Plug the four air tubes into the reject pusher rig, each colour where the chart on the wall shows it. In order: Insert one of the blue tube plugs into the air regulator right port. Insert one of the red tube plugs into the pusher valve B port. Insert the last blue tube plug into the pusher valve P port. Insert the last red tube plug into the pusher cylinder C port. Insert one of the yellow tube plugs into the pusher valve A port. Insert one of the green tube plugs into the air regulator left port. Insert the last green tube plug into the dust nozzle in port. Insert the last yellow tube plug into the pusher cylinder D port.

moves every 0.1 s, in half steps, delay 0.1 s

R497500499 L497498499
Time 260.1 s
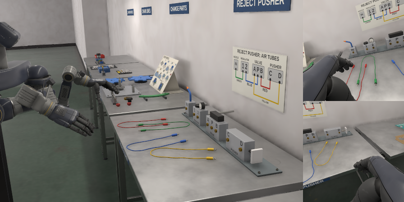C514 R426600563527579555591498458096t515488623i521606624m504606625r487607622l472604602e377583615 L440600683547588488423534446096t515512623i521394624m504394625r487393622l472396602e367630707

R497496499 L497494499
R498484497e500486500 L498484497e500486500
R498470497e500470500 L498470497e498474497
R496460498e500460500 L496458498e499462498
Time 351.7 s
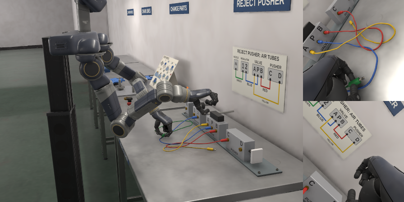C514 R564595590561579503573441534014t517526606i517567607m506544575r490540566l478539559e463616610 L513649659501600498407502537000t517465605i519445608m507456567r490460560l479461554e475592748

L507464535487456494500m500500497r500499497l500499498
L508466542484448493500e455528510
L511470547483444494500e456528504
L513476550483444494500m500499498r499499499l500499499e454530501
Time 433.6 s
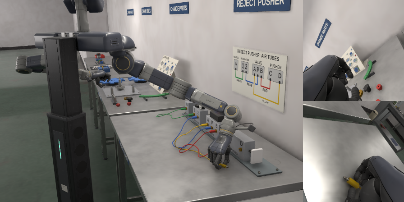C514 R569653569500600500432500427010t518529606i518564607m506544574r490541567l479539560e533583642 L422604792539579547428558461011t517471606i517435607m506457574r490460566l478461560e315558727

R500500500
Rt500503501i501496501
R500502500t500502500i501496500
Ri500495500
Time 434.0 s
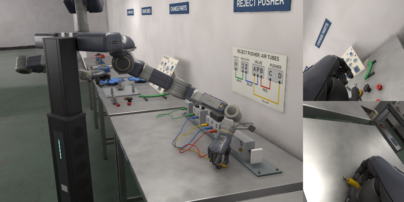C514 R569653568500600500432500427004t518533606i518561607m506544574r490541567l479539560e533583642 L422604792539579547428558461011t517471606i517435607m506457574r490460566l478461560e315558727

Rt500502498i500496498r500500499l500500499
Rt501512493i502488493m500500497r500500497l500500498
Rt503522486i505481486l501500497
Rt503524484i505479485m500500497r500500497
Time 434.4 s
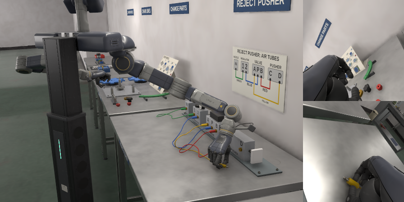C514 R569653569500600500432500427001t518534605i519557607m506544574r490541565l478539559e533583642 L422604792539579547428558461011t517471606i517435607m506457574r490460566l478461560e315558727

Rt503523485i505478485m500500497r500500497l501501497
Rt503523486m500500497
Rt503522487m500500497r500500497l500500498
R499498498t503522486i505477484m500500497r500500497l500500498
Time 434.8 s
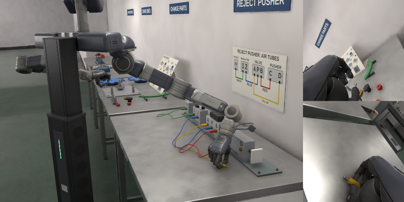C514 R569653569500600500432500427000t518537604i519557607m506544569r490541561l479540555e533583642 L422604792539579547428558461011t517471606i517435607m506457574r490460566l478461560e315558727

R497486499500498500500e505490509
R496470500502494499500i505477483m500500497r499501497l500501498
R494460501507484496500
R490456503512470493500m500500497l500501498
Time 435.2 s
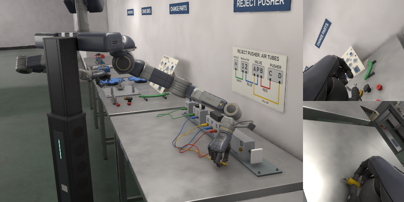C514 R569650569501600501433501425000t518537605i519557607m506544566r490541559l479540553e533581644 L422604792538579547428558461011t517471606i517435607m506457574r490460566l478461560e315558727

R489456504516456488500
R487460505517448486500i505477482m500501498r500501499l500501499e503472549
R485468506517444481500
R488476507518442478500
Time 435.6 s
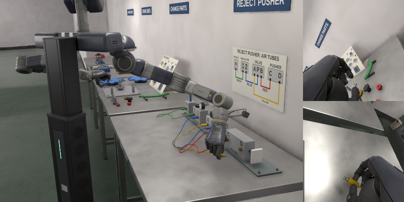C514 R567641570507599513460515410000t518537605i519557607m506544563r490541557l478541551e534577655 L422604792538579547428558461011t517471606i517435607m506457574r490460566l478461560e315558727

R493486508518442476500r500501499
R496498509516442475500
R501506506511450475500
R508512507509460476500
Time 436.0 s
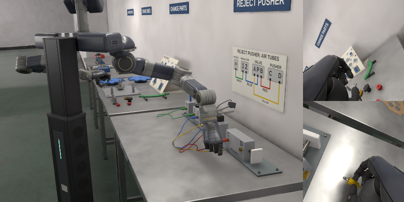C514 R566638574516593533511531406000t518537605i519557607m506545562r490543556l478542551e536571655 L422604792539579547428558461011t517471606i517435607m506457574r490460566l478461560e315558727

R510516506506470483500
R511516503505482488500
R505510501503492494500
R500502500
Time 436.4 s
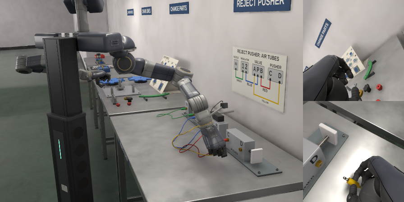C514 R569641575520590540532533411000t518537605i519557607m506545562r490543556l478542551e536572652 L422604792539579547428558461011t517471606i517435607m506457574r490460566l478461560e315558727

hold
R499498498500500500500
hold
R507498500499500505500
R519498505497502515500e502490503
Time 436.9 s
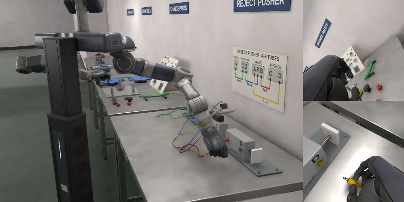C514 R569641575520589540533533411000t518537605i519557607m506545562r490543556l478542551e536573651 L422604792539579547428558461011t517471606i517435607m506457574r490460566l478461560e315558727

R529498511497504523500e503488505
R534498511494504529500e501496502
R534498508492504530500e500502496
R534498506493506525500e502502487
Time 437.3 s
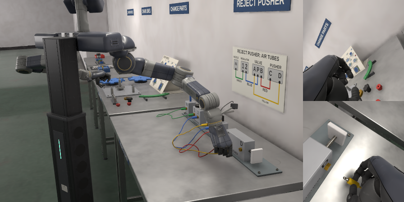C514 R574641577506593537525535410000t518537605i519557607m506545562r490543556l478542551e537571652 L422604792539579547428558461011t517471606i517435607m506457574r490460566l478461560e315558727

R526500506496504516500t504522487i506477481
R521498504
R515498503
R513498502
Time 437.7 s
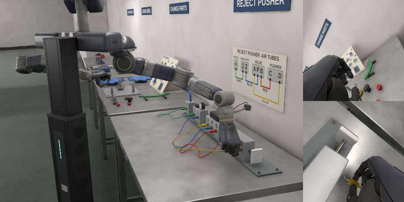C514 R581641578494594534518534408000t518537605i519557607m506545562r490543556l478542551e537572650 L422604792539579547428558461011t517471606i517435607m506457574r490460566l478461560e315558727

R508500502
R503502501
R502504499
hold
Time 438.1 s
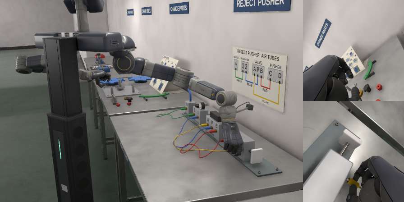C514 R583641579494594534519534408000t518536605i519557607m506545562r490543556l478542551e537572649 L422604792539579547428558461011t517471606i517435607m506457574r490460566l478461560e315558727

R502502499
R505498501499502503500
R508496502499504503500
R511496503499506503500
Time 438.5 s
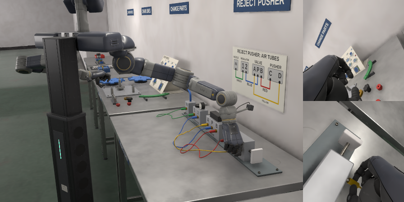C514 R583641579494594534518534408000t517536605i519557607m506545562r490543556l478542551e537572649 L422604792539579547428558461011t517471606i517435607m506457574r490460566l478461560e315558727

R509498504499506503500
hold
hold
R500500500501494497500
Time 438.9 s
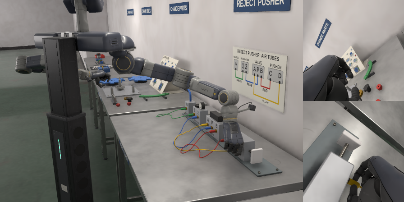C514 R583641579494594533513534407000t516536605i519557607m506545562r490543556l478542551e537572648 L422604792539579547428558461011t517471606i517435607m506457574r490460566l478461560e315558727

R489500497502490496500
R479502496
R473500493502498496500
R463498487504496484500e501492513
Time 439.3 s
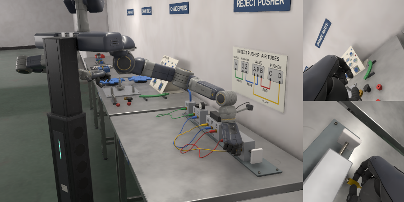C514 R581641579494594534518535408000t518536605i519557607m506545562r490543556l478542551e537572650 L422604792538579547428558461011t517471606i517435607m506457574r490460566l478461560e315558727

R454500487507494473500e502486515
R454500487508494470500
R458498487506494471500
R466500489503496477500
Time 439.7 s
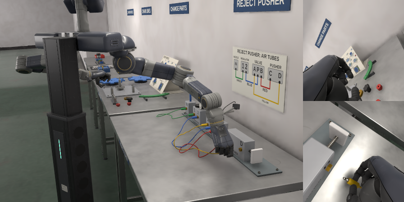C514 R573641576509592538527535410000t518536605i519557607m506545562r490543556l478542551e537570652 L422604792539579547428558461011t517471606i517435607m506457574r490460566l478461560e315558727

R477500492503498485500
R488500495
hold
hold
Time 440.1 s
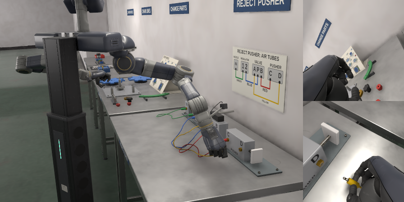C514 R569641575519589541534533412000t518536605i519557607m506545562r490543556l478542551e537570651 L422604792539579547428558461011t517471606i517435607m506457574r490460566l478461560e315558727

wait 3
R497498499
hold
R499498498
hold
hold
R511498503498502508500
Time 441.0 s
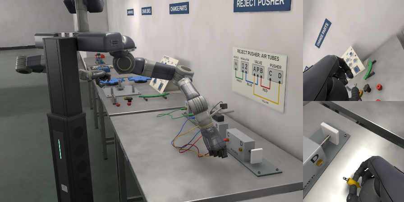C514 R569641575519589541533533412000t518536605i519557607m506545562r490543556l478542551e537570651 L422604792539579547428558461011t517471606i517435607m506457574r490460566l478461560e315558727

R526498508496504516500
R536498511495504524500t505522488i506477480
R535498510494506529500
R534496508493508527500e502496496
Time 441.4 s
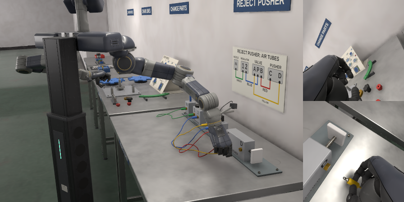C514 R575641577504593537524534409000t519536606i519556607m506545562r490543556l478542551e537570652 L422604792539579547428558461011t517471606i517435607m506457574r490460566l478461560e315558727

R532498507494506522500
R526498506
R518500503499502503500
R513498502
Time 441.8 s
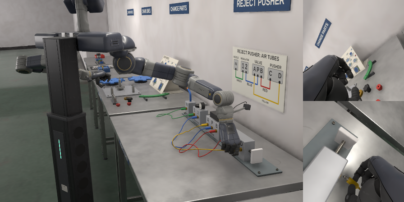C514 R581641578496594534518534408000t520535606i519556607m506545562r490543556l478542551e537570651 L422604792539579547428558461011t517471606i517435607m506457574r490460566l478461560e315558727

R511500503t502523486
R505504501
R506506499
R506508499
